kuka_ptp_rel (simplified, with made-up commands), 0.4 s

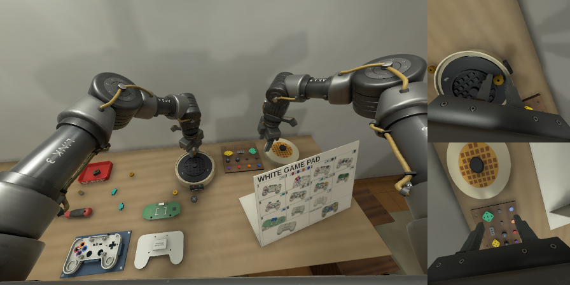R joints 98 19 -123 73 -63 14 49, 636 -258 134, 0 0 -100, -99 -11 0, 64. L joints 92 -2 -133 61 -51 21 -148, 634 72 76, 0 1 -100, 79 -61 -1, 28. Torso joints 803. Base. Camera 155 -29 700, 65 1 -76, -1 -100 -2

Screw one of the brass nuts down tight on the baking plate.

L: PTP_REL {A1 -2.22, A2 1.24, A3 6.47, A4 -2.11, A5 -5.86, A6 -3.19, A7 18.53}
